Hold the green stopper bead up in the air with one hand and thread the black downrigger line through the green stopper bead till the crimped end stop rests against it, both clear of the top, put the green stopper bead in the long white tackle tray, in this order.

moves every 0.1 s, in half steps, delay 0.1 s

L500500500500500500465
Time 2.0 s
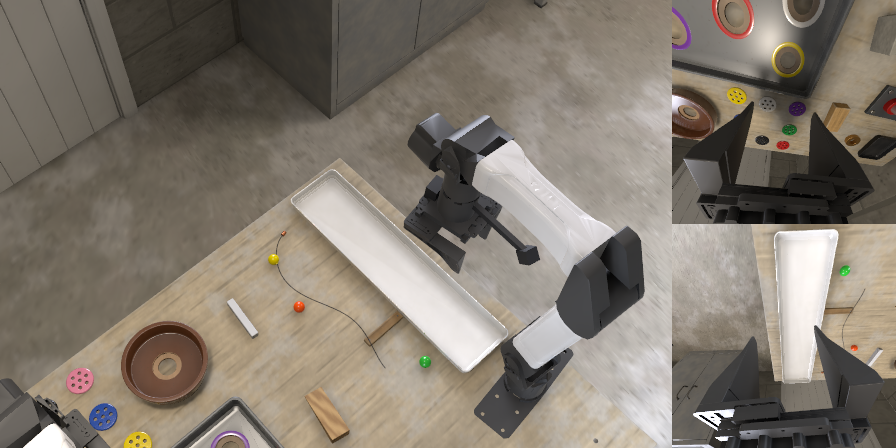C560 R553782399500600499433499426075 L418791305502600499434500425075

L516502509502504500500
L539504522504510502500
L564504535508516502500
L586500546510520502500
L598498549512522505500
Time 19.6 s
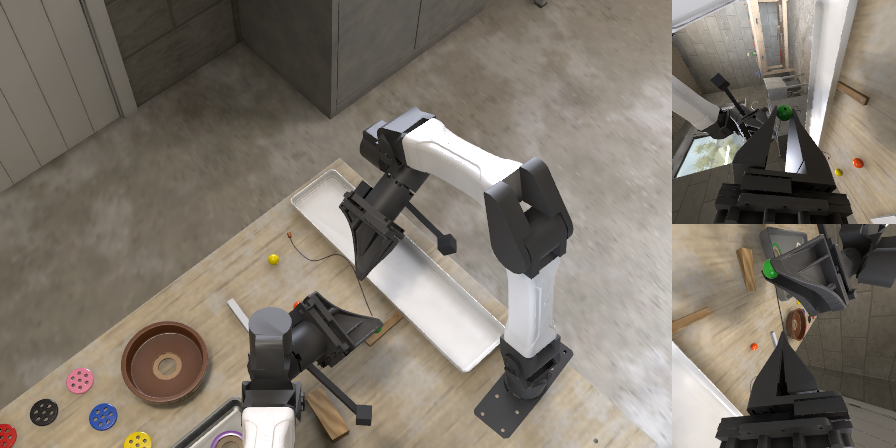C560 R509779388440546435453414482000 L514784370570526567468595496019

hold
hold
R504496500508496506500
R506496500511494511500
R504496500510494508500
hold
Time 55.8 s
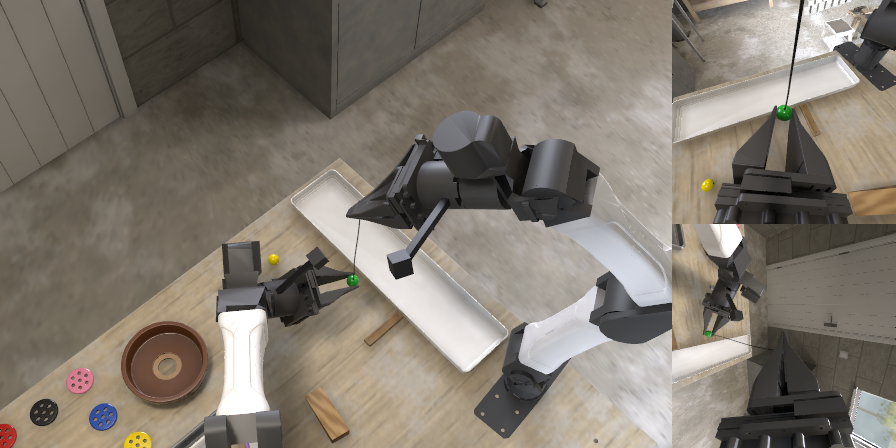C560 R503717380424556533452418530000 L505792393582547534531514406019

hold
hold
hold
hold
hold
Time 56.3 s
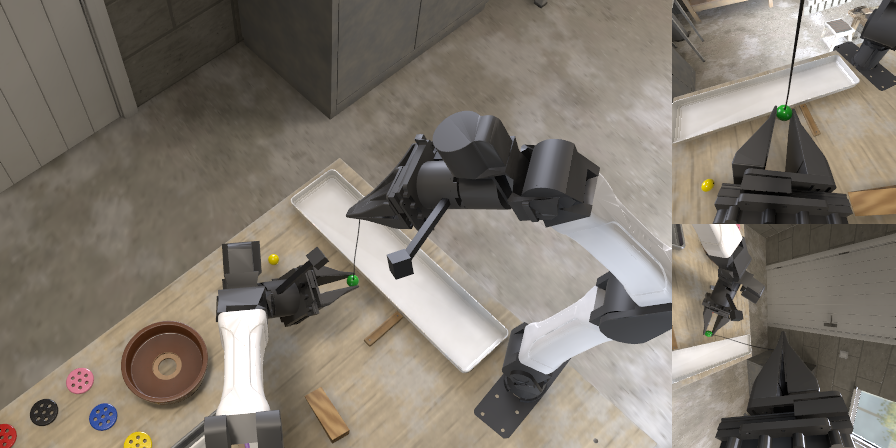C560 R503717380424556533452418530000 L505792393582547534531514406019

hold
hold
hold
hold
hold
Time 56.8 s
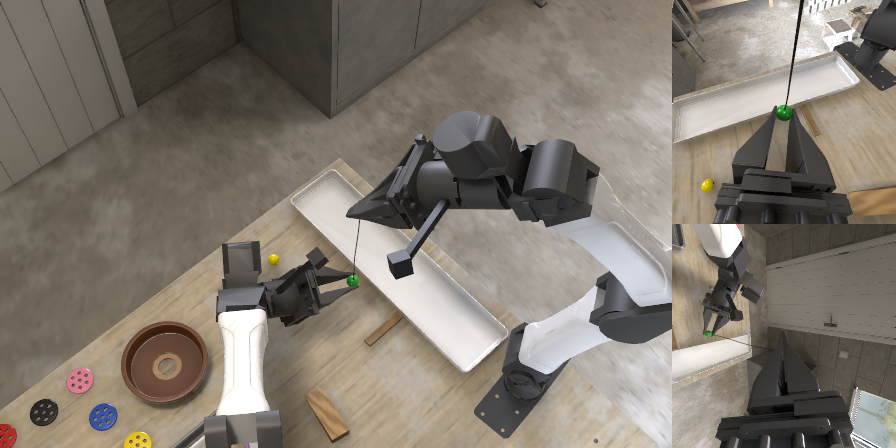C560 R503717380424556533452418530000 L505792393582547534531514406019

hold
hold
hold
hold
hold
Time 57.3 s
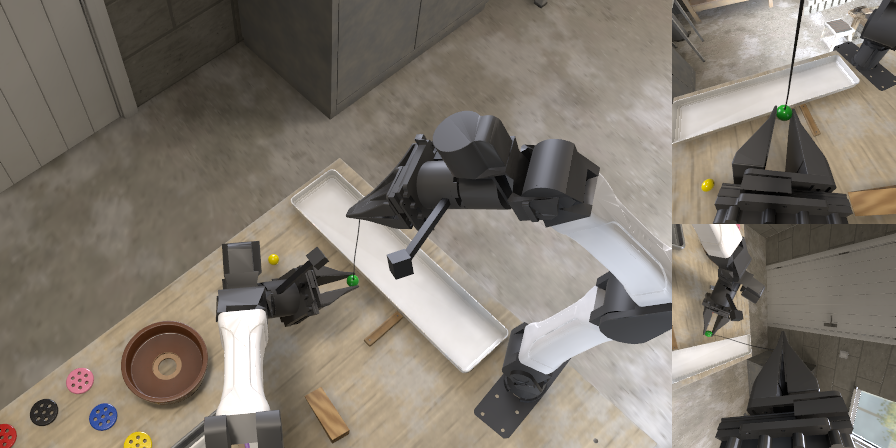C560 R503717380424556533452418530000 L505792393582547534531514406019

R498494502
R498504504 L498510500498500500531
R498504502
hold
R500494502500500504500
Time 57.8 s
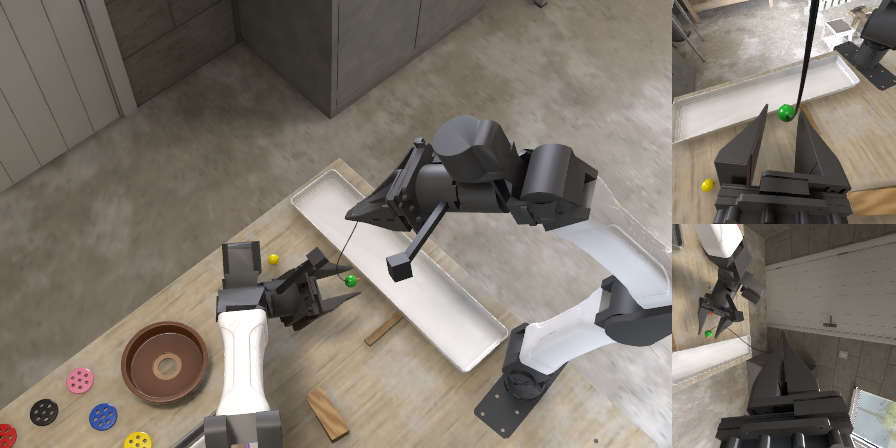C560 R503719380423555533453417530000 L505792393582547534531514406050

hold
hold
L494506498
L475494489
L455478476
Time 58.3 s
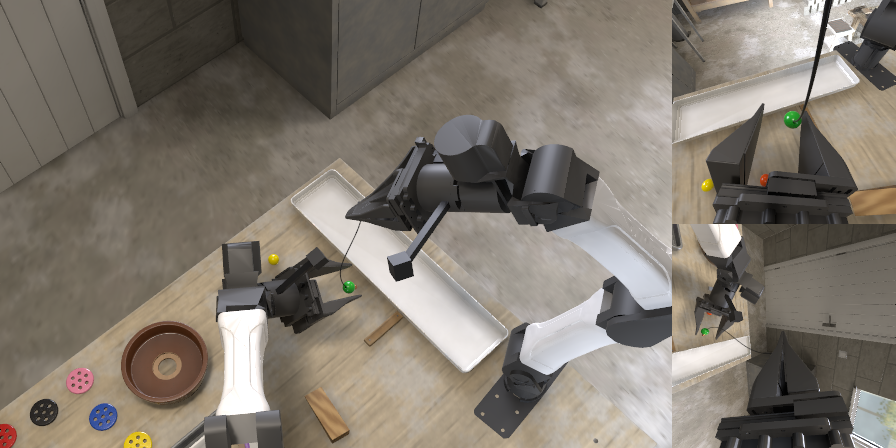C560 R503718380423555533454417530000 L505792393581547534531514406050

L452448460
R498498502 L465416448
R495500512500502502500 L479402443
R493502524500504502500 L487410447
R490506536500504502500 L494442466
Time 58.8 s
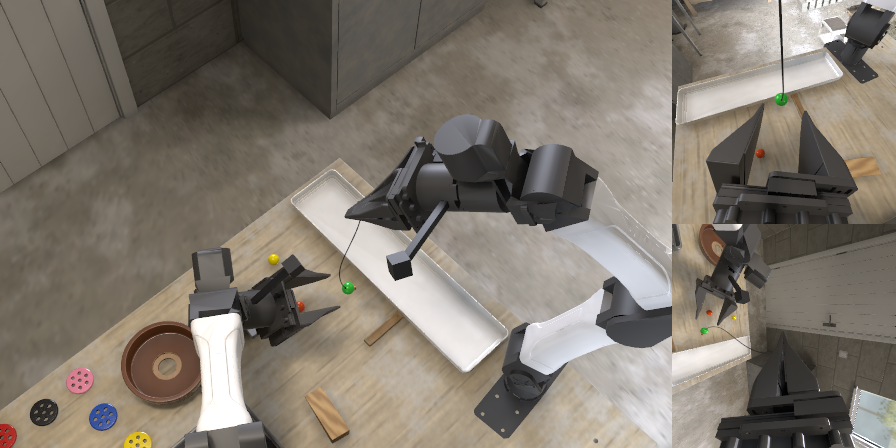C560 R502719381423555534454417531000 L496783384581548534532512406050

R486512545500504500500 L497474482500500498500
R481516551500506500500
R479518555500506500500
R477520565500508500500
R476524577502510500500
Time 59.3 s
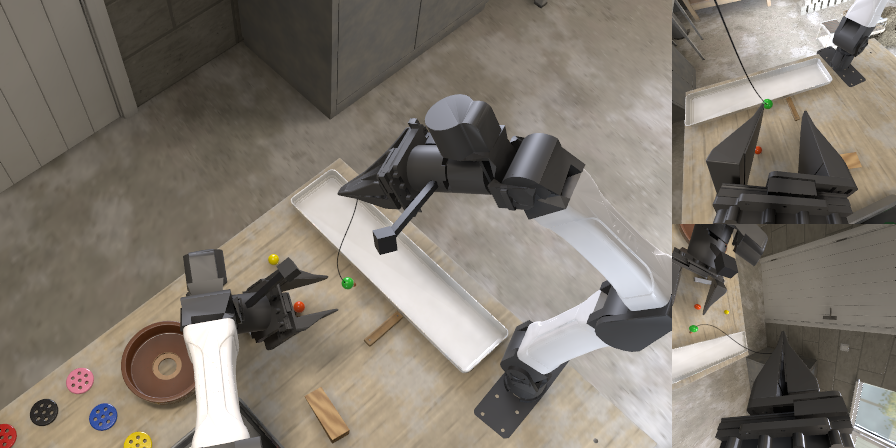C560 R500721391425554538456416533000 L496777380581548534531513406050

R474528589502512500500
R473530593500512500500
R471530597500512500500
R469534595500510500500
R471534591500510500500
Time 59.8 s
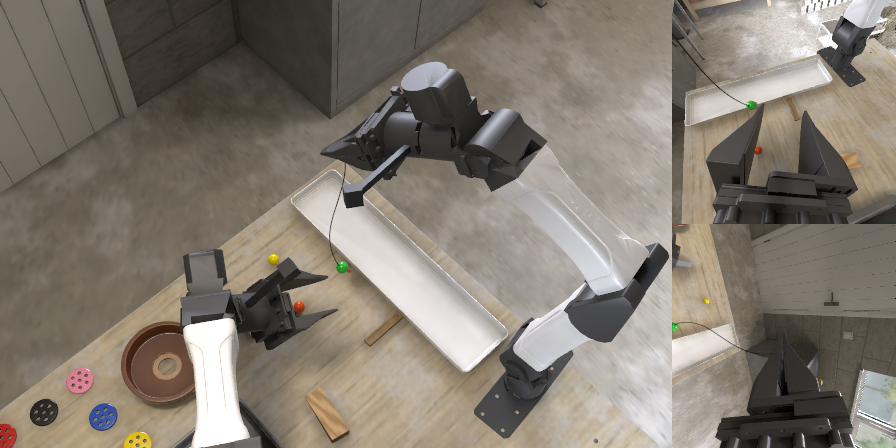C560 R494727414430554546461416537000 L496777380581548534531513406050

R476532583500510500500
R481526569500510500500
R483516557500506500500
R483510551502506500500
R486504547502506502500
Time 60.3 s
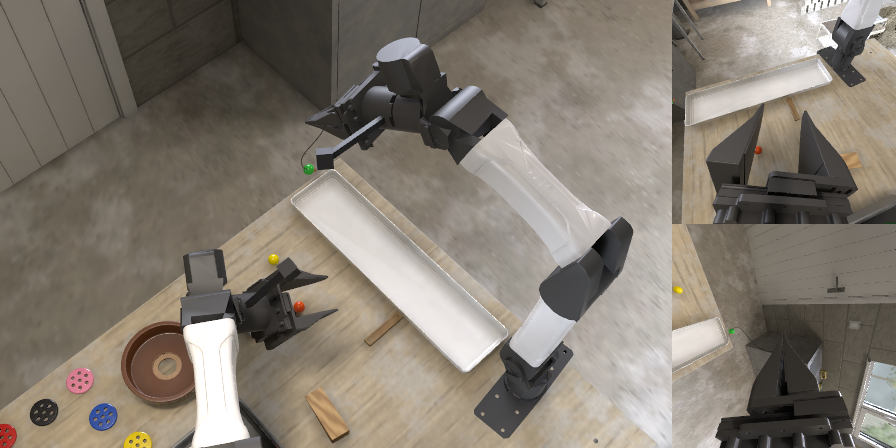C560 R489734431434555551462417542000 L496777380581548534531513406050

R486500539
R490498534504504502500
R493496522
R495496512502502502500
hold
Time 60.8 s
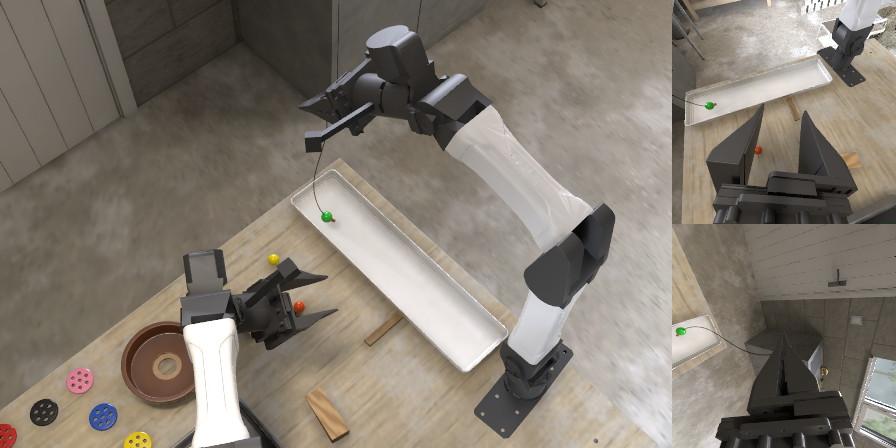C560 R487736437435555553464417542000 L496777380581548534531513406050

hold
hold
hold
hold
hold
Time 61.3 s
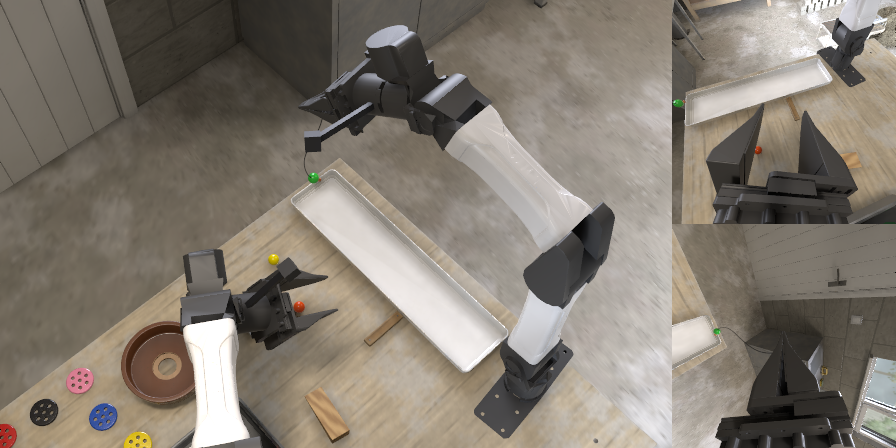C560 R487736437435555553464417542000 L496777380581548534531513406050

hold
hold
hold
hold
hold
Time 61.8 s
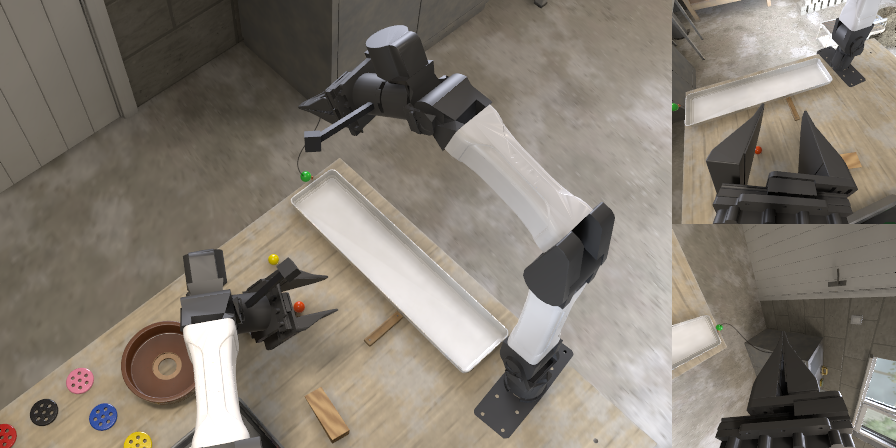C560 R487736437435555553464417542000 L496777380581548534531513406050

hold
hold
hold
hold
hold
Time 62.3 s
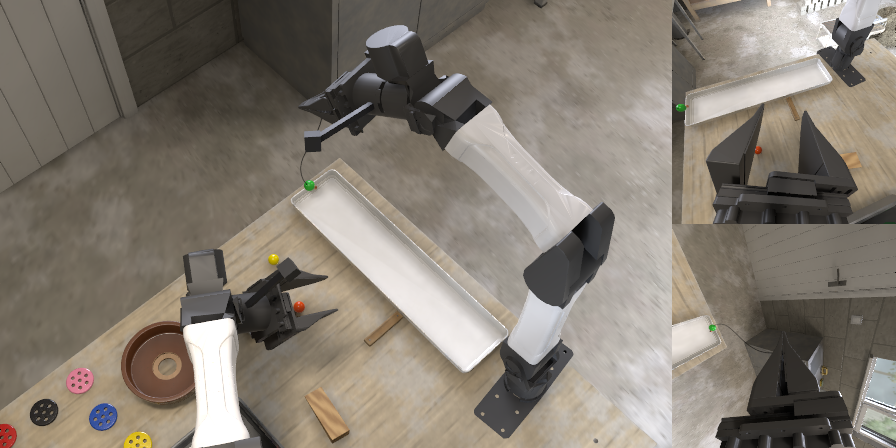C560 R487736437435555553464417542000 L496777380581548534531513406050

hold
hold
hold
hold
hold
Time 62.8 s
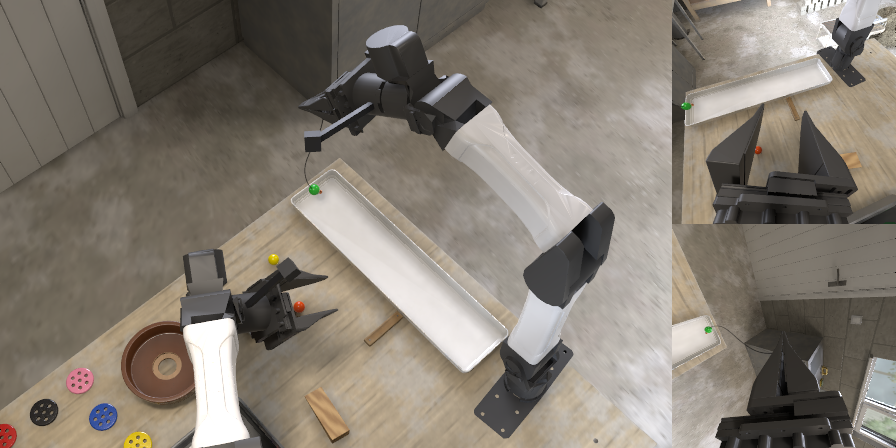C560 R487736437435555553464417542000 L496777380581548534531513406050

hold
hold
hold
hold
hold
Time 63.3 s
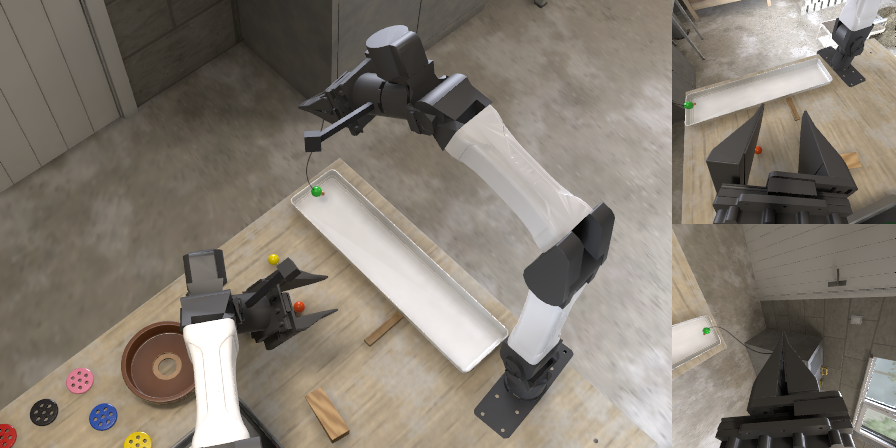C560 R487736437435555553464417542000 L496777380581548534531513406050

hold
hold
R498500508
R506522506
R518550503502500500500
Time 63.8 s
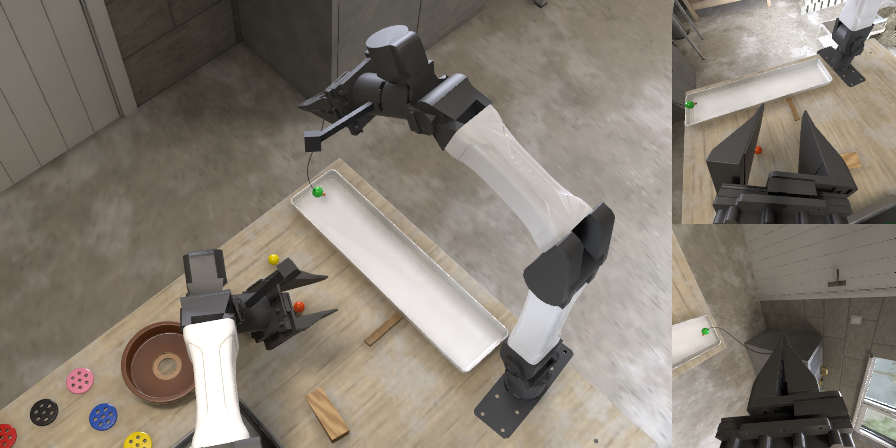C560 R487736438435554554465416542000 L496777380581548534531513406050

R537566486504496490500
R552554467511488483500
R563532449519482473500
R569520441522478467500
R573522438520476461500
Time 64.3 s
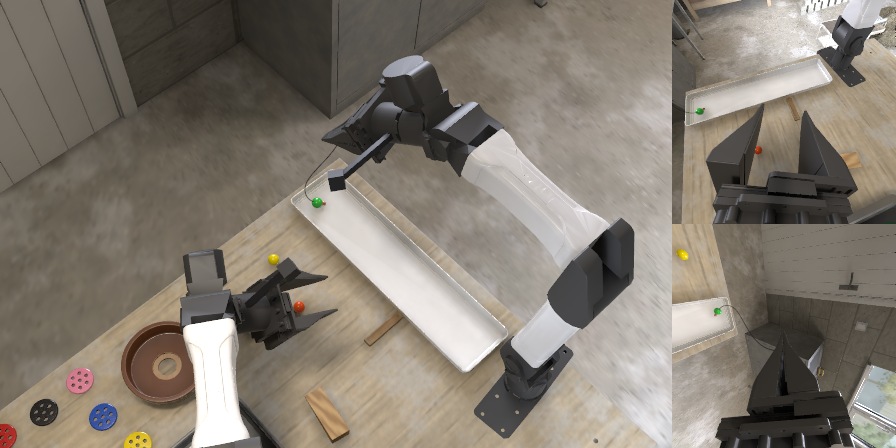C560 R499750430440561552446421529000 L496777380581548534531513406050

R573532436518474457500
R575544436514470455500
R573550436510466452500
R571554435508464452500
R569554435506464454500
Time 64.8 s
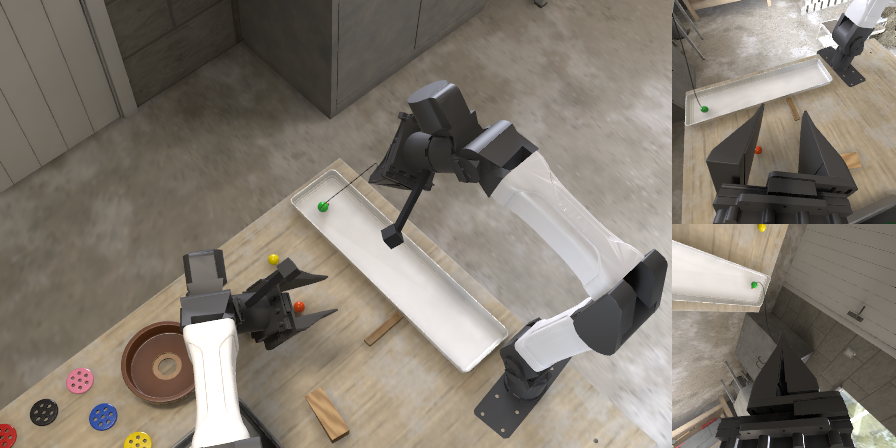C560 R514758416451573547418442505000 L496777380581548534531513406050

R567556437504462456500
R565558441500460458500
R565562443498458458500
R567564443498458460500
R569564443498458464500
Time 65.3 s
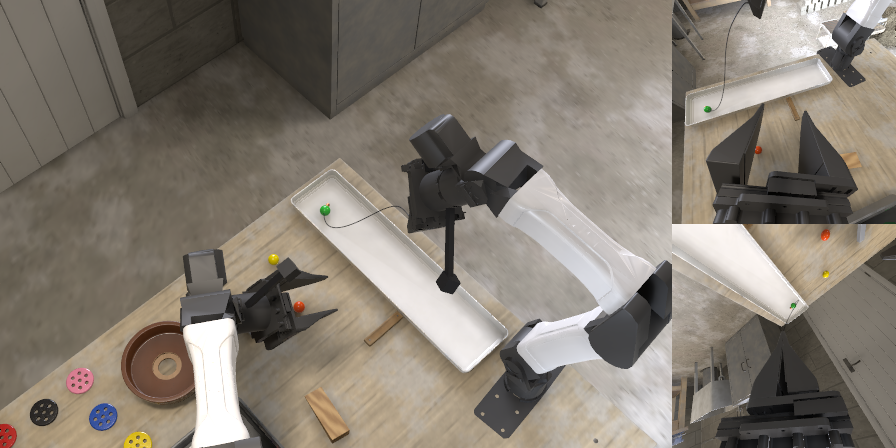C560 R529772402466588534407474474000 L496777380581548534531513406050

R569564445494456466500
R563564449490456467500
R557570451484458467500
R551576450478462467500
R545580450474468467500
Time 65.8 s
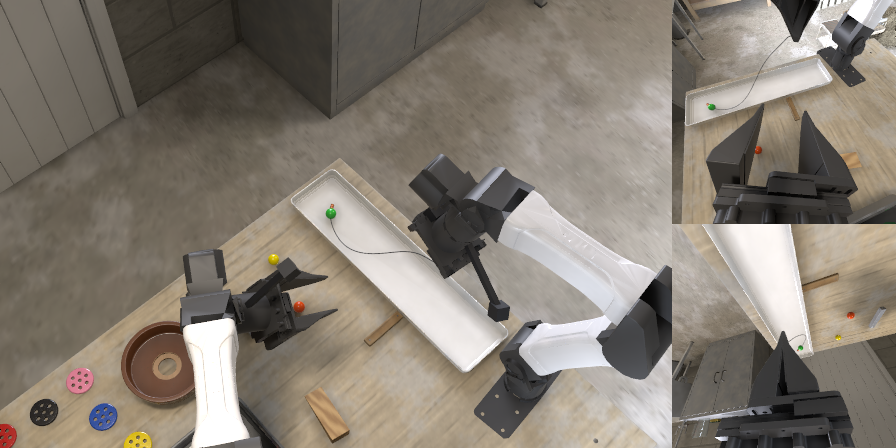C560 R544788390483597518418496443000 L496777380581548534531513406050

R538586458470480468500
R534590466467492470500
R527586475473498477500
R521574483481498485500
R515558489486498491500
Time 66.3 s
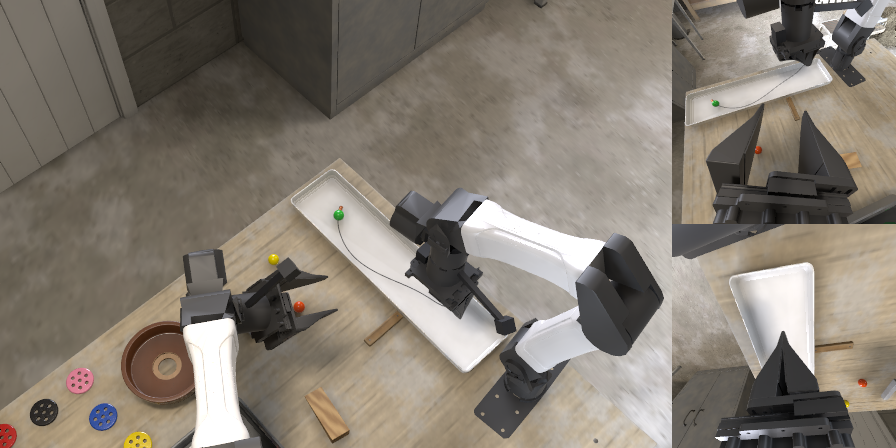C560 R552810382506600493424500435000 L496777380581548534531513406050

R510544491490500494500
R512534491494500496500
R513528489494500496500
R510518491
hold
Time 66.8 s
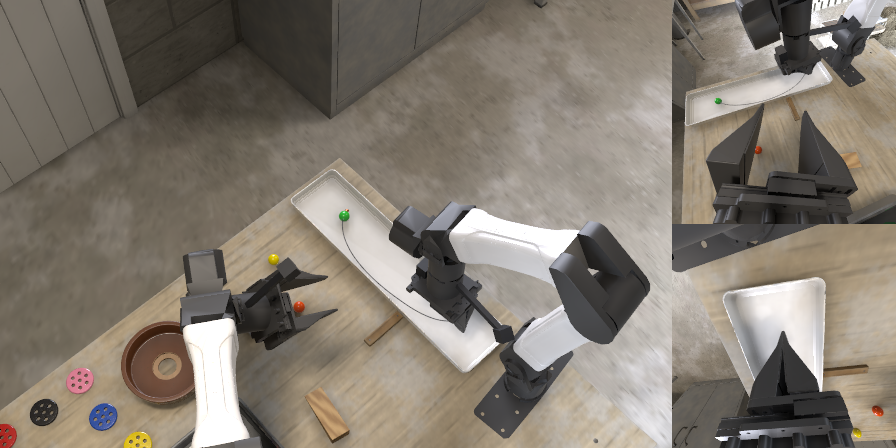C560 R554817381509599489424500435000 L496777380581548534531513406050

hold
R504506494
R506508496496500498500
R512510501492500496500
R514512505490498492500
R516512509488496491500
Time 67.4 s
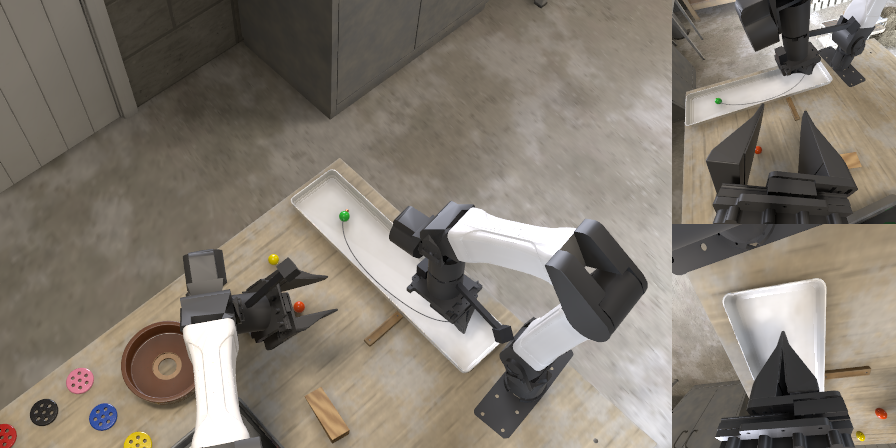C560 R555817381510599487423500436000 L496777380581548534531513406050

R511508511490494494526
R507504510
hold
hold
hold
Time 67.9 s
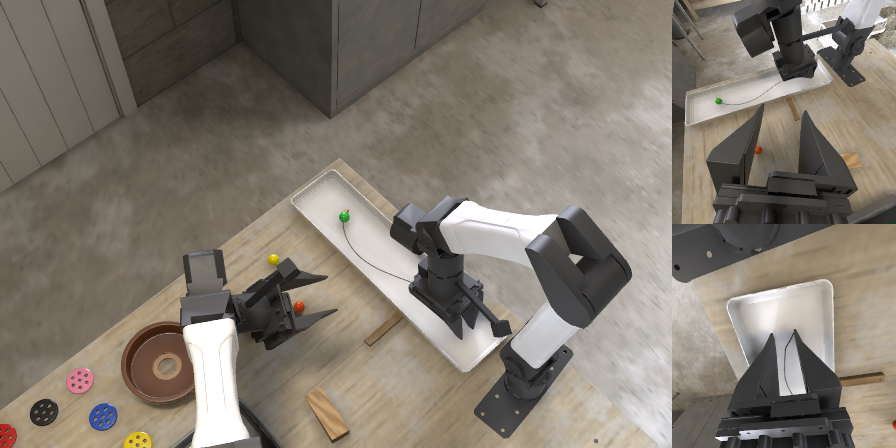C560 R557819381514597481422499438026 L496777380581548534532513406050

hold
R504490508
R501470512
R495446516502492500500
R487430519504496502500
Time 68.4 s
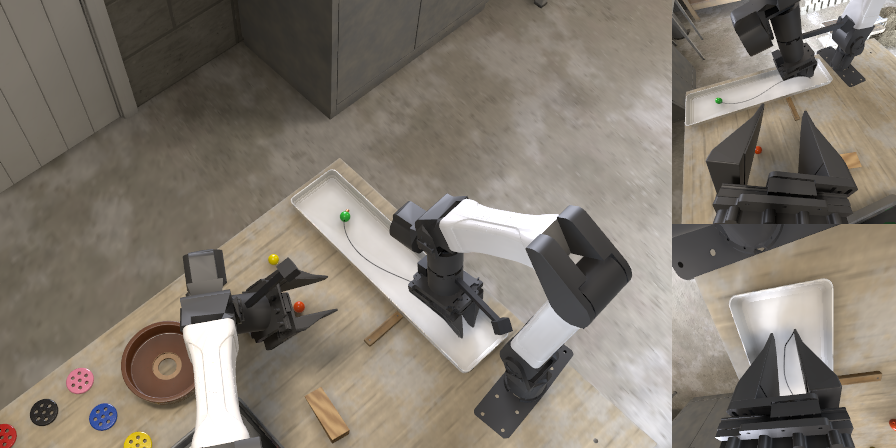C560 R557816382515597481423499436026 L496777380581548534532513406050

R481422521506496504500
R479424523508496506500
R481430525510498508500
R481438523510498506500
R487452515508498504500
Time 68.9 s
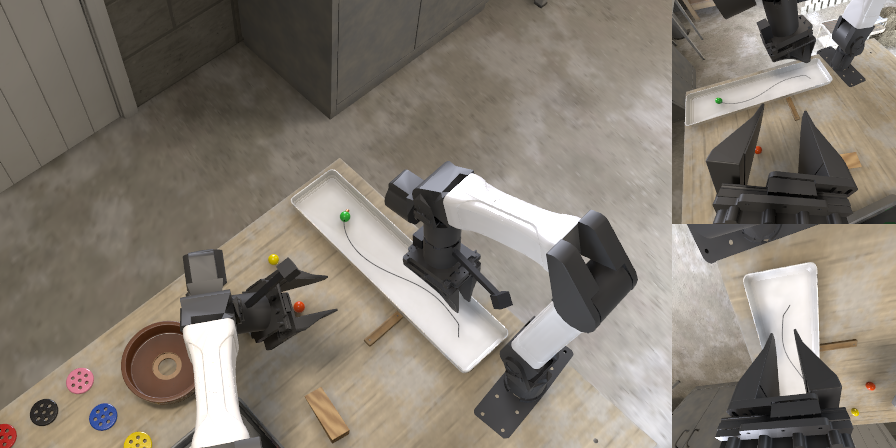C560 R552799387511598485424499435026 L496777380581548534532513406050

hold
R500490504
hold
hold
hold
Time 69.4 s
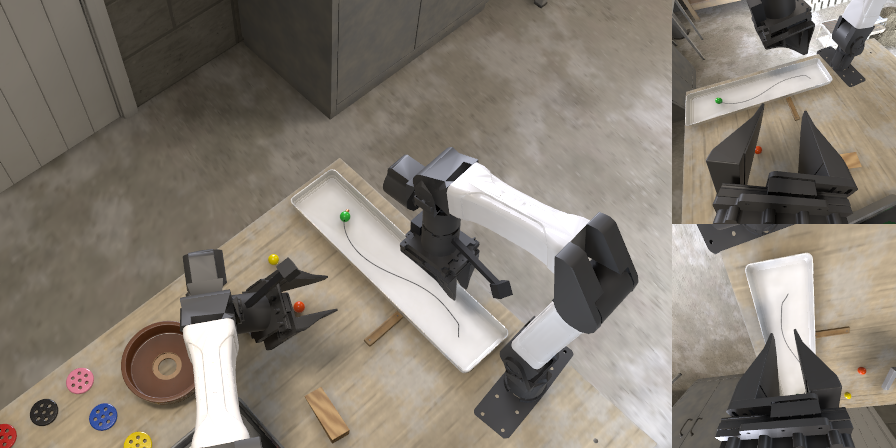C560 R550795388510599487424499435026 L496777380581548534532513406050

R500494502
hold
hold
hold
hold
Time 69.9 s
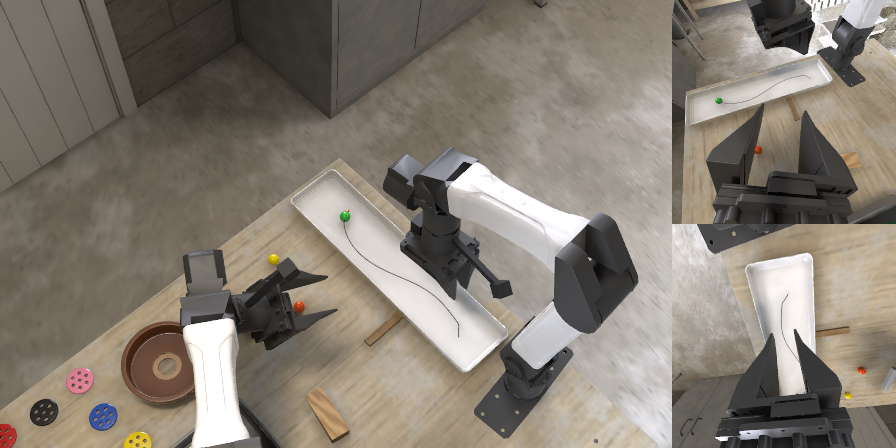C560 R550795388510599487424499435026 L496777380581548534532513406050

done
